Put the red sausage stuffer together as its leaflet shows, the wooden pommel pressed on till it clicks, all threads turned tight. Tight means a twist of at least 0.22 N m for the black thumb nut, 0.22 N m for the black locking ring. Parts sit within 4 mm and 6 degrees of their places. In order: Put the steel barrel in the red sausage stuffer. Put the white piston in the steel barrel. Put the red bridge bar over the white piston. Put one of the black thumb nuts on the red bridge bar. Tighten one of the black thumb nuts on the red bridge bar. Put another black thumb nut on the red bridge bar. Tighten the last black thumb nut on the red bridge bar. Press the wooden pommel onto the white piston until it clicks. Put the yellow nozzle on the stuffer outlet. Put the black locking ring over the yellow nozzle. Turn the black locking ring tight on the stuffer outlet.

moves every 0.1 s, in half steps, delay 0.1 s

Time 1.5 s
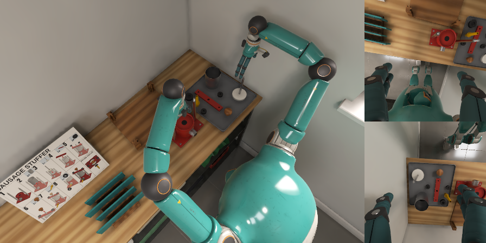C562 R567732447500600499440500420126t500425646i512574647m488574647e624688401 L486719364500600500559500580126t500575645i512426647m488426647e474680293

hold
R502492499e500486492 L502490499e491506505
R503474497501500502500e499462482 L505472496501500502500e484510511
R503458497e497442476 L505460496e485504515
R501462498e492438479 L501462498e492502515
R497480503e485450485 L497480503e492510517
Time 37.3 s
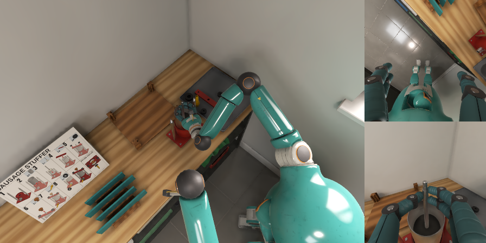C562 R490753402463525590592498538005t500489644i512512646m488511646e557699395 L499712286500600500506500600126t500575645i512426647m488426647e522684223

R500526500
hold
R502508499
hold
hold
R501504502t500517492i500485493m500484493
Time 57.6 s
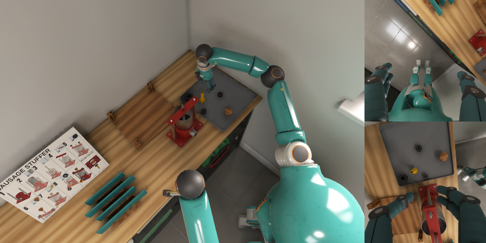C562 R518751434505600502561499420045t500469645i512530646m488531646e585705409 L499712286500600500506500600126t500575645i512426647m488426647e522684223

R548560551499512502500
R545568548501512502500
R542574544501510502500
R539580541501510502500
R536586540501512504500
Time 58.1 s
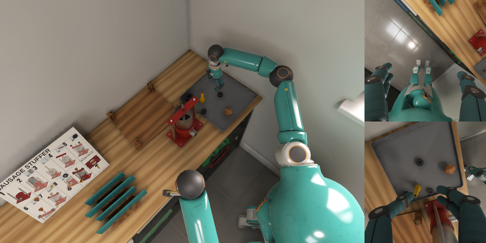C562 R531769448503600501551499414045t500469645i512530646m488531646e594708410 L499712286500600500506500600126t500575645i512426647m488426647e522684223

R536588540499512504500
R536584538499510502500
R530574533501508502500
R525562528501508502500
R518544520501506502500
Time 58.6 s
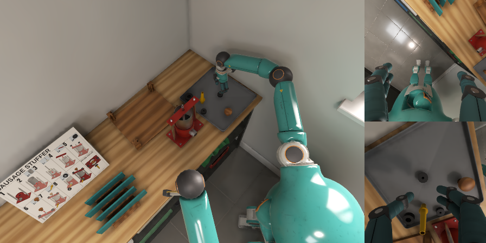C562 R541792458501600500542500409045t500469645i512530646m488531646e594711411 L499712286500600500506500600126t500575645i512426647m488426647e522684223

R511526511
R505512505500502500500
hold
hold
hold
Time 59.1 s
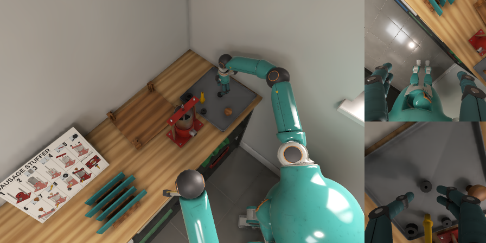C562 R544799461500600500539500408045t500469645i512530646m488531646e592712411 L499712286500600500506500600126t500575645i512426647m488426647e522684223

hold
R498508499
R498518499
R498532501
R498544501
R498548499498498501500
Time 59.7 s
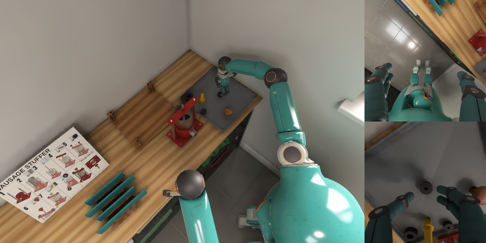C562 R543804461500600500539500408045t500469645i512530646m488531646e590713411 L499712286500600500506500600126t500575645i512426647m488426647e522684223

R500542500
R500530500
R500520500
hold
hold
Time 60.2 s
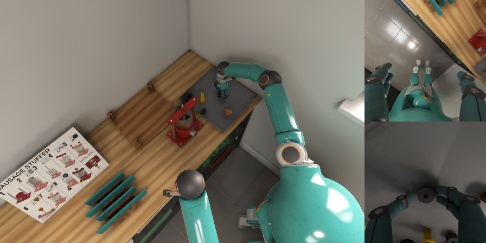C562 R543813461500600499540499408045t500469645i512530646m488531646e585717412 L499712286500600500506500600126t500575645i512426647m488426647e522684223

R500500500
Rt500504500i500495500m500496500
hold
hold
Rt500504500i500496500m500496500
Rt500504500i500496500
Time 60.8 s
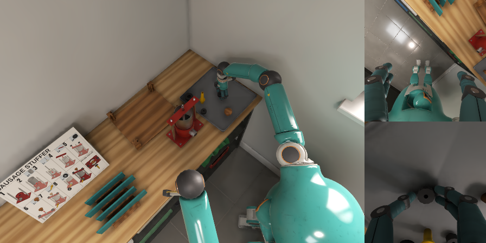C562 R543813461500600500540500408037t500472645i512526646m488527646e585717411 L499712286500600500506500600126t500575645i512426647m488426647e522684223

Ri500496501m500496501
Rt500504501i500496501m500496501
Rt500504500i500495500m500496500
Ri500494500m500495500
Rt500499500i500499499m500495500
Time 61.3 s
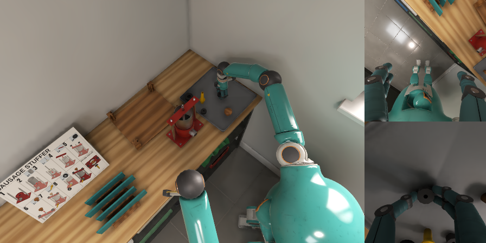C562 R543813461500600500540500408028t500477646i512521647m488522647e585717411 L499712286500600500506500600126t500575645i512426647m488426647e522684223

Rm500495500
Rt500506498i500495498m500497499
Rt500515495i500489497m500493497
Rt500515495i500489497
R500496500t500515495i500488496m500491496
